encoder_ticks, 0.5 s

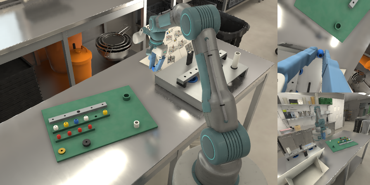R joints 6 35 87 4 53 63, 659 -53 201, 9 4 -99, 94 33 10, 20. Torso joints 278. Base. Camera -410 522 1041, 69 -32 -64, -42 -91 1
2116,2446,3035,2089,2651,2762,20,278,0,0,2048

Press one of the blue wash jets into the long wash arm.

2235,2495,2914,2094,2728,2645,0,278,0,0,2048
